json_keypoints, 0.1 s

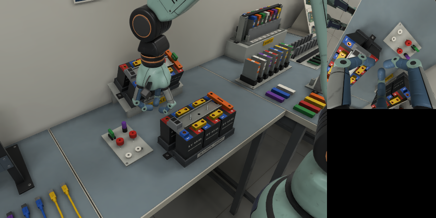R 404 105 165, 0 -1 -100, 99 14 0, 18, tips 0 -24 132, 11 7 132, -12 7 132. Base. Camera -11 444 584, 59 -52 -62, -67 -74 -1
{"arm": {"points": [404.0, 106.2, 284.6, 385.8, 102.4, 164.6, 423.0, 107.6, 164.7], "thumb": [0.0, -23.8, 132.5], "index": [11.4, 6.5, 132.5], "middle": [-11.6, 6.7, 132.5]}, "base": [0.0, 0.0, 0.000]}

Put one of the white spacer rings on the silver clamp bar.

{"arm": {"points": [409.6, 118.9, 275.6, 394.3, 116.1, 155.6, 425.7, 119.4, 155.7], "thumb": [0.0, -20.7, 131.5], "index": [10.3, 5.8, 132.2], "middle": [-10.4, 5.7, 132.1]}}
